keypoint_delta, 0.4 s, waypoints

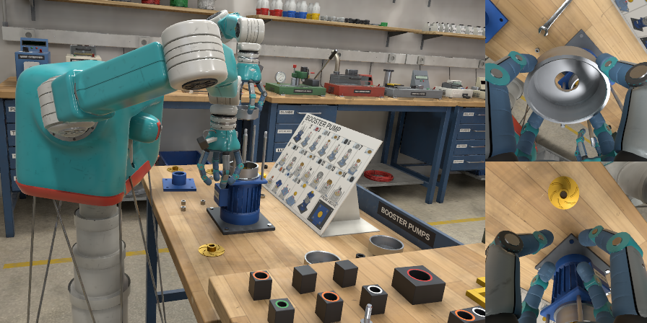R -32 325 981, 0 100 0, -31 0 95, 39, tips 0 -26 123, 26 0 124, 0 26 123, -26 0 123. L 18 190 1254, 0 100 0, 94 0 34, 78, tips 0 46 124, 45 0 123, 0 -45 123, -46 0 123. Base. Camera 498, 2 27 96, 100 -7 0

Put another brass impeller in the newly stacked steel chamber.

R490612473501500495499500504t500500500i500500500m500501500r500500500 L506492399488500494516500505t500490499i478498496m500521496r523498496 B500500500
